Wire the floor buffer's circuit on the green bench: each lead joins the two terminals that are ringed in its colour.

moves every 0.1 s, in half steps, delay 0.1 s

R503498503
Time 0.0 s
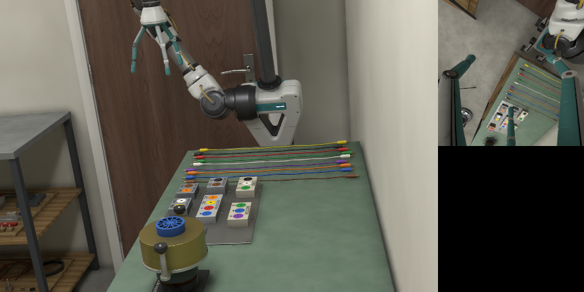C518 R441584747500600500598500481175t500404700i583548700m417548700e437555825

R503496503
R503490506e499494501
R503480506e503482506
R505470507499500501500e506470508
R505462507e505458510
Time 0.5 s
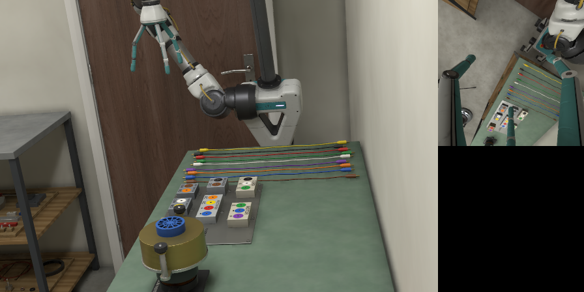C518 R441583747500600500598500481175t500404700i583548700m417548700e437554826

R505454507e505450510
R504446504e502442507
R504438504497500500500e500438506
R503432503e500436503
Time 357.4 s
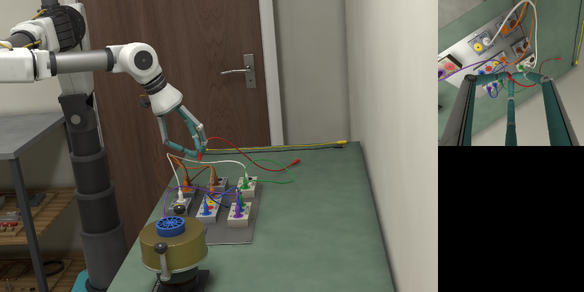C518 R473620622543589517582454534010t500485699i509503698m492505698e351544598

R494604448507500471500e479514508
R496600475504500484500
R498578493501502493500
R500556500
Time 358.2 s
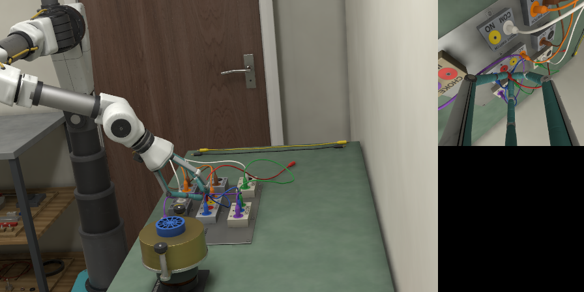C518 R473643610559577522572437530010t500485699i509503698m492505698e347545599

hold
hold
hold
hold
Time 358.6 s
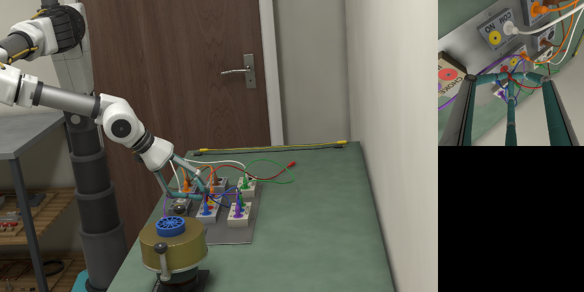C518 R473643610559577522572437530010t500485699i509503698m492505698e347545599

hold
R502498504
hold
R502498504
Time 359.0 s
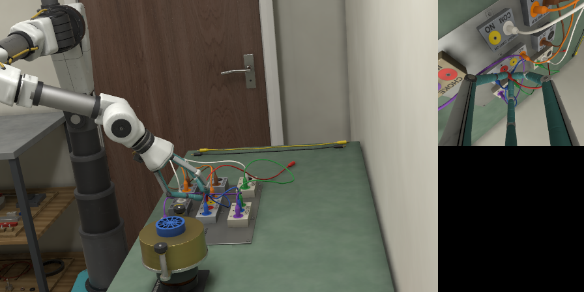C518 R473643610559577522572437530010t500485699i509503698m492505698e347545599

hold
hold
R499504501510500498500
R497508500518500498500
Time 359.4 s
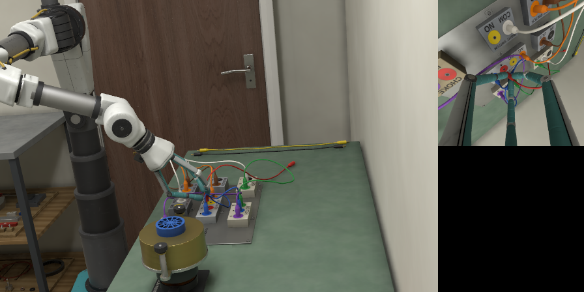C518 R473643610559577522572437530010t500485699i509503698m492505698e347545599

R500510500518500498500
R503508503
R504506504
R503504503
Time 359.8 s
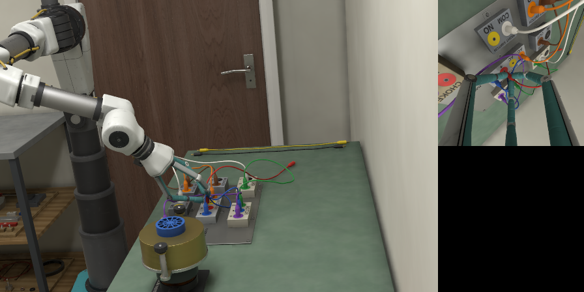C518 R474645610560575529571434524011t500485699i509503698m492506698e349546598

R500504503
R499506501
R497506503
hold
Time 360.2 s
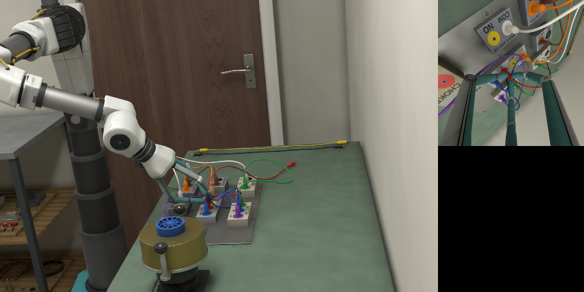C518 R474646610560574529571434524011t500485699i509503698m492506698e350546598

hold
R499502504
hold
hold
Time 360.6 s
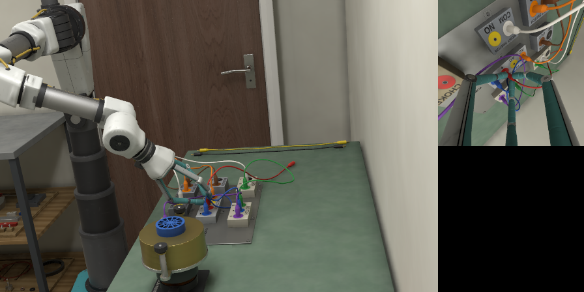C518 R474646610560574529571433524011t500485699i509504698m492507698e350546598

hold
R502502504
R503502503500498500500
R503502500499490501500
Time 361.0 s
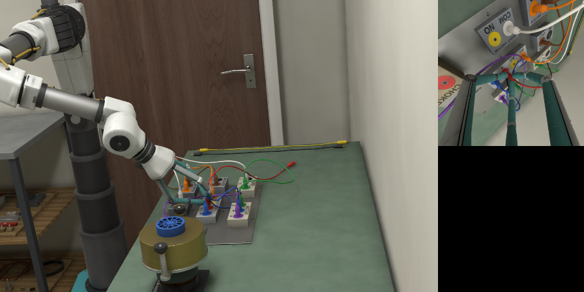C518 R474646610560574529571433524012t500485699i510504698m492507698e350546598

R501502496499480501500
R500502494499472501500
R498502496501470501500
R494502503501488501500
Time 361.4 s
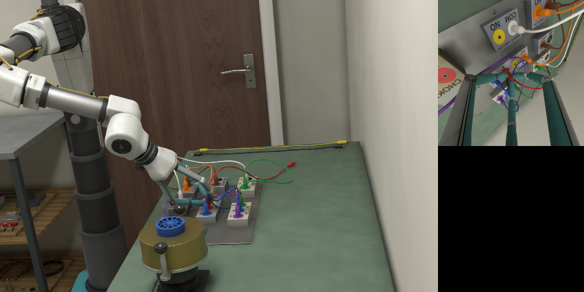C518 R474646609557575535568434532012t500485699i510505698m492507698e353547598

R492502509501510501500e489504503
R492502514499532501500
R494504516499544501500
R498504514499546501500
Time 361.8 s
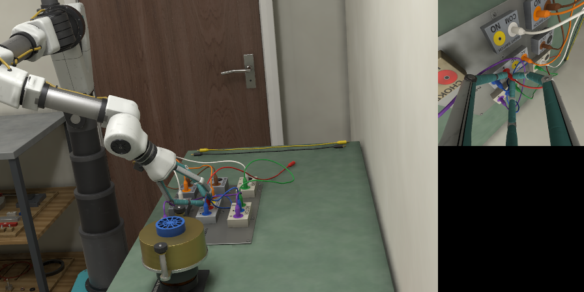C518 R473647609558575532570434527012t500485699i510505698m492509698e352547598

R499502513500542500500
R500502508501520499500
R499504501501494499500
R500506494500472500500
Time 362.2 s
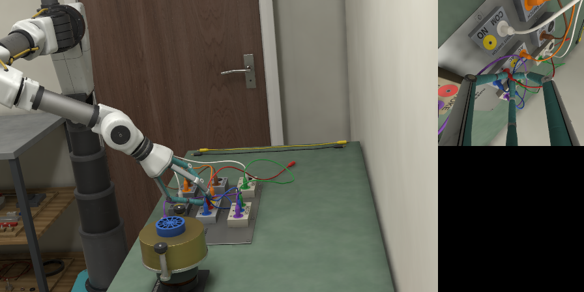C518 R474647610563575520574434513012t500485699i510505698m492509699e349544598

R503506494500460500500
R501504501500462500500
R500504506501482499500i491495497
R498502509501502501500
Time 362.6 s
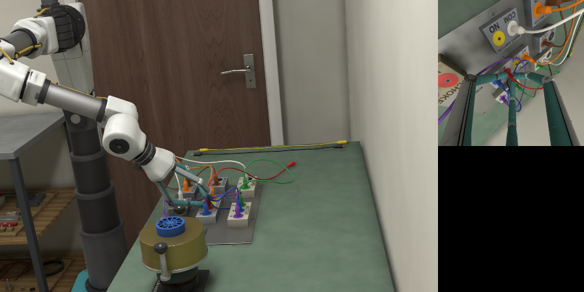C518 R474647609559575532570434528013t500485699i510507698m492509699e354542597

R498500509501512501500
R498496509
hold
hold
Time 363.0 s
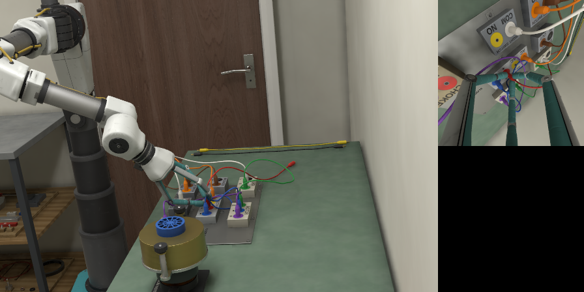C518 R474647610560574530571433524012t500485699i509504698m492508699e353541597

hold
R503494506491500516500t500501500i503503502m497499501
R507490507483498533500t500502500i500501501m500497500
R515486511475498551500t500506498i494498498m506494497
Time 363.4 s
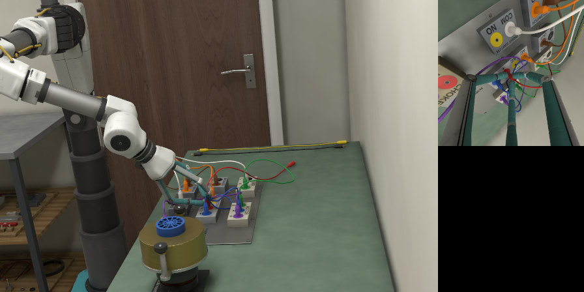C518 R473647610557577528573437525013t500485699i511505699m491508699e354541597

R520484511468498561500t500509497i489495496m511492496
R525484512466498564500t500500501i501502501m497501501
R525486512464498565500t500496502i502504502
R523490510468500558500i502505502m496504502
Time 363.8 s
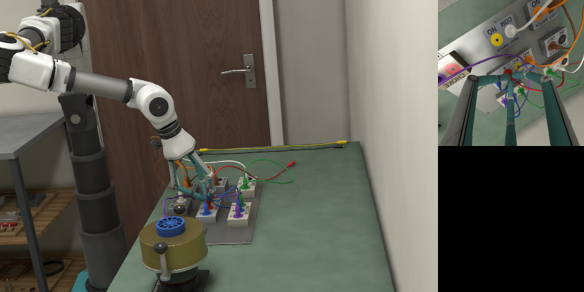C518 R475646610527595514589470535008t500490698i510504699m490505699e367540595

R520490511474500549500i501503501
R512492508484500532500i501500500m499500500
R503494506491500516500i500499499m501499499
hold
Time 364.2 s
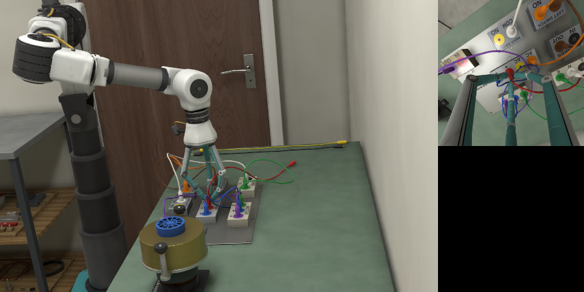C518 R476645611501600501593499537015t500487699i512507700m488507700e388543596

hold
R497498503
hold
hold
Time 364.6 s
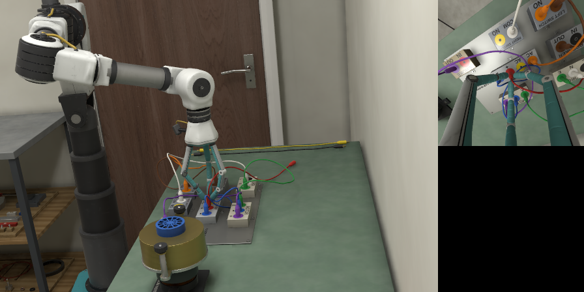C518 R476645611500600500593500537013t500487699i511507699m489507699e390543596

hold
hold
hold
R496496502
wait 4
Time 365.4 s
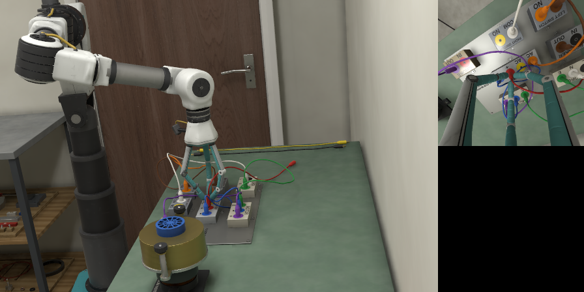C518 R476645611500600500593500537013t500487699i511507699m489507699e389543596

Rt500505500i497498500m504498500
hold
Rt500505500i497498500m504498500
Rt500500501i501500500m500500501
Rt500505498i494497498m506496498
R499498501t500510496i488493495m513492494
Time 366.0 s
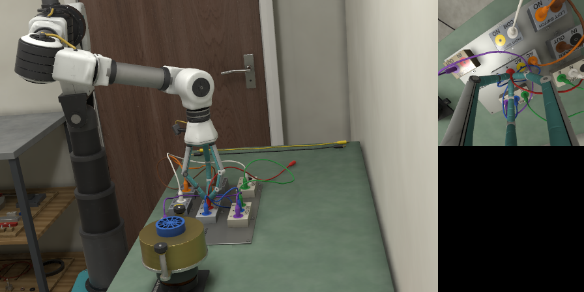C518 R476645611500600500593500537007t500491700i510505699m492505700e389543596

Rt500512495i485492494m515491493
Rt500508497i489494496m511493495
hold
R497500503t500509497i488493495m512493495
hold
Ri487493495
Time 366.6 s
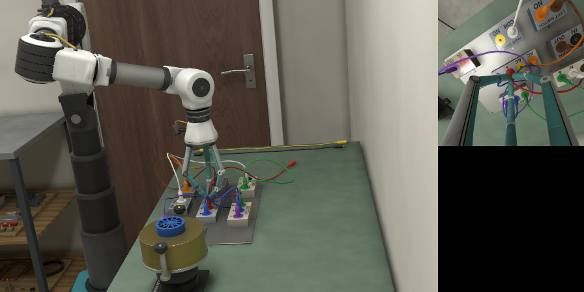C518 R476645611500600500593500537004t500493699i508505699m493504699e389543596

Rt500511496i486492494m514492494
Rt500512495i484491493m516491492
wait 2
R494502500m516490493
R490506499
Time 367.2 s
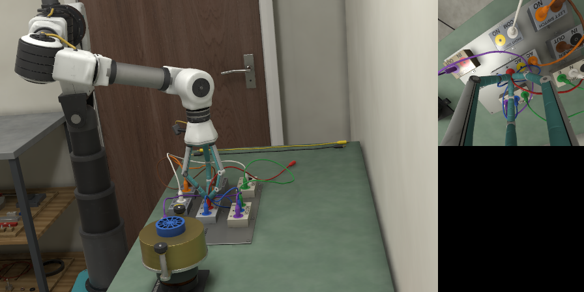C518 R476645611500600500593500537003t500494698i508505699m493504699e389543596

R487510499
R489514500
R490518502
R492522500
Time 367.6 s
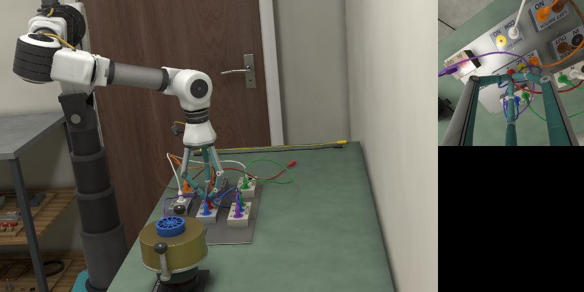C518 R475646610501600500593499537003t500494698i508505698m493504699e388543596

R492522500
R492522500
hold
hold
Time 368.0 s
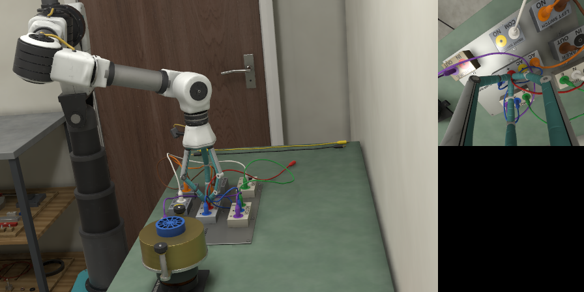C518 R475647610501600500593499537003t500494698i508504698m493504698e389543596

R492508503m516491493
R492502503t500506497i489494496m511494495
R493500502t500497500i499500499m501500499
R494496503t500490502i506503501m494504501
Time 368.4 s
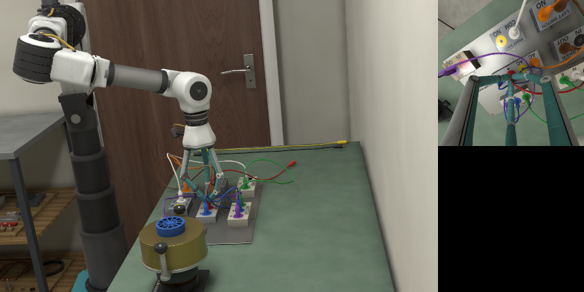C518 R475647610501600500593499537004t500494698i508505698m492504698e388543596

R494476503t500489502i507504501m493504501
R494448503i507504502m493504502
R497404503i503502501m496502501
R500368506500502500500m499500500
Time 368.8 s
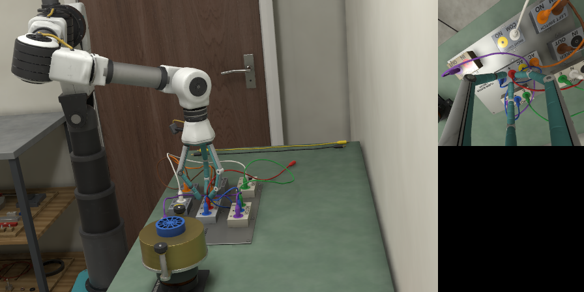C518 R474643610500600500593500537022t500482700i515509699m485509700e387543596

R506352511499514504500t500501500i499499500
R516356521499528510500
R536386541496544516500
R555420559497556521500
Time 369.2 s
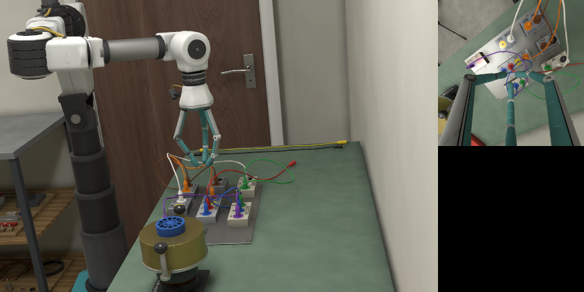C518 R476620612498600500596502528021t500483700i515508700m485508699e386540596

R566460569497564524500
R571488574498568526500
R569510572501570525500
R566520569504572525500
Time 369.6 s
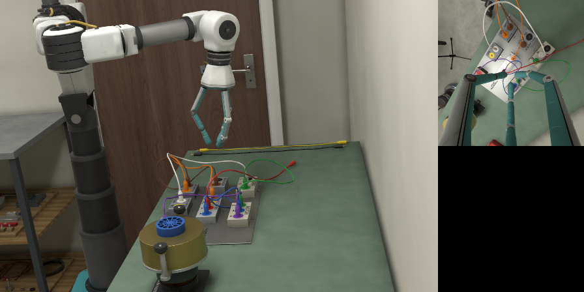C518 R486613623484599502598516492021t500483700i515508700m485508699e405540600

R565524565507574522500e601486547
R562524563509574522500e587488547
R560522558511576521500e577492546
R556522557514576521500e564510543
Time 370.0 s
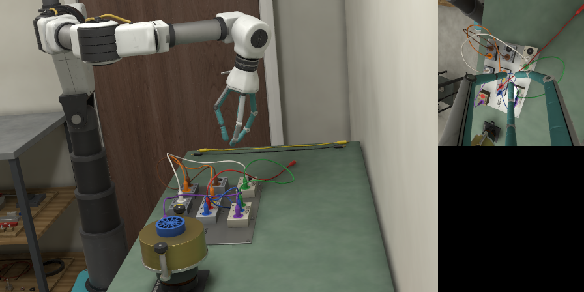C518 R497617635473595515583531453021t500483700i515508700m485508699e423539608

R555524556516576518500e551514536
R553524557519576515500
R550524557520576513500
R550524557523576510500
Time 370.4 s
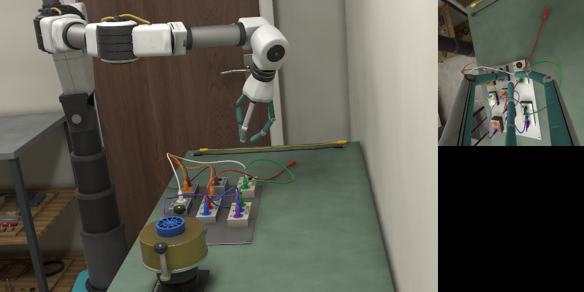C518 R506621646474590536552545427021t500483700i515508700m485508699e433541615

R550524557524576509500
R551526560524574506500
R549530562524574503500
R548534563524574500500
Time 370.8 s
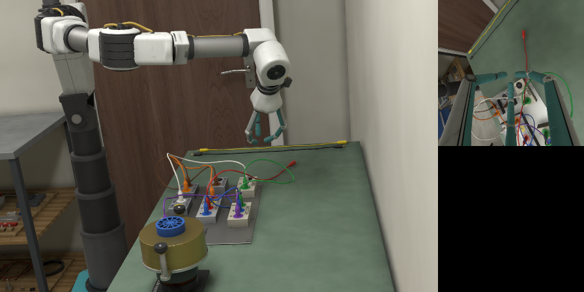C518 R516625657490582556514557419021t500483700i515508700m485508699e433545615

R546544562527574498500e462526476
R545552563525572496500
R542566561522568493500
R539572558519562491500
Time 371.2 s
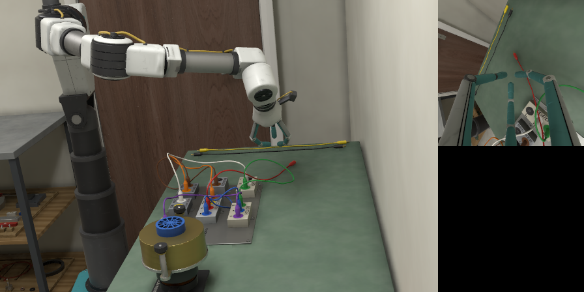C518 R527633668516573567482568429021t500483700i515508700m485508699e428549612

R530576547517554491500
R523570540514542491500
R517558529508528494500
R512542522
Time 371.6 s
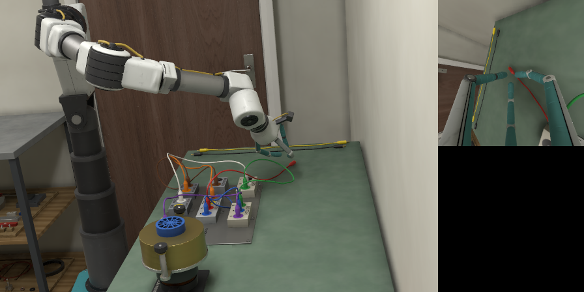C518 R534645675539565565466576444021t500483700i515508700m485508699e425555610

R508524515
hold
hold
hold
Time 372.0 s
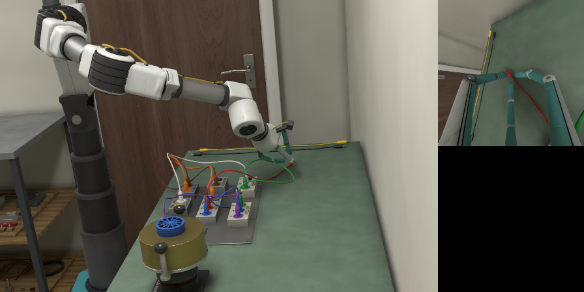C518 R535650677542564564464577446021t500483700i515508700m485508699e426558612

R502504518
R507512537500496500500
R512526555500494500500e532522530
R514534559500494500500e538526535
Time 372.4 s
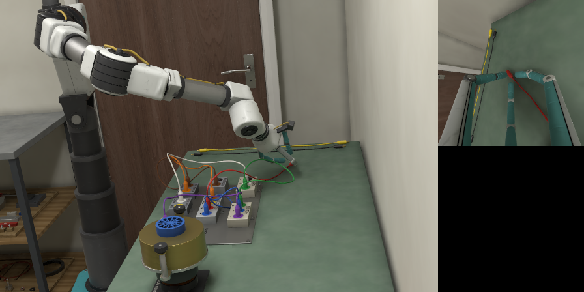C518 R536651680541564565465577446021t500483700i515508700m485508699e427559613

R509536544
R504534525499498499500
R499522510
hold
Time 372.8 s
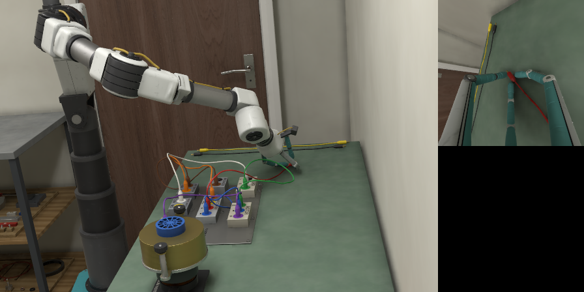C518 R538657687540564565466577445020t500483700i514507699m485507699e432562618

Ri501503501m500503501
Ri501504501m500504501
Ri502505501m500505501
Ri502506501m500506501
R497498503i502507502m499506502
R497490503i503507502m499507502
R497486503i503507502m499507502
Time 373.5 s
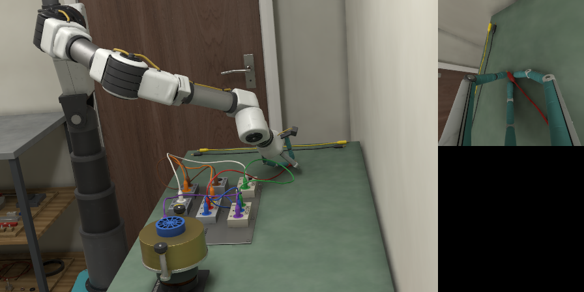C518 R538658687540564565467577445019t500483700i514506699m486506699e433563618

R494488503500502500500i503506501
R494496503m498505501
R494504503m498503500
R496510504i500501500m498501500
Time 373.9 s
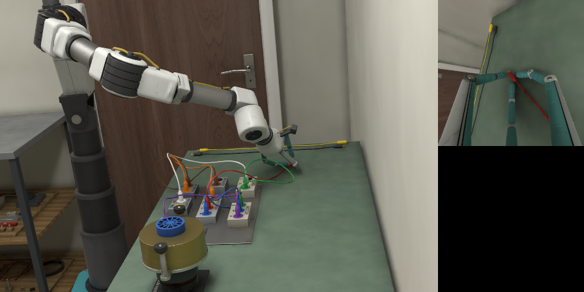C518 R538656687541564565466577446024t500483700i516511700m486511700e432562618

R496512504
Ri500502501m498502501
hold
hold
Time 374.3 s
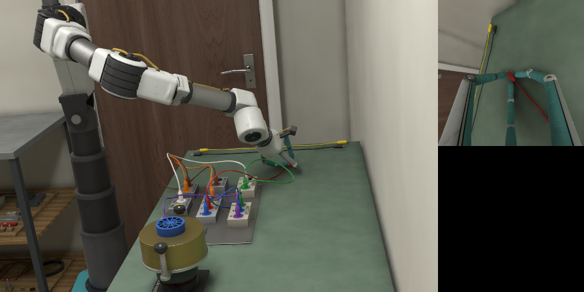C518 R538657687541564565466577446021t500483700i515508699m485508699e432563618

R497506506
Rm498505502
Ri501506502
Rt500501500i489495499m511495499
Ri484493495m516493495
Rt500501500i487494495m513494495
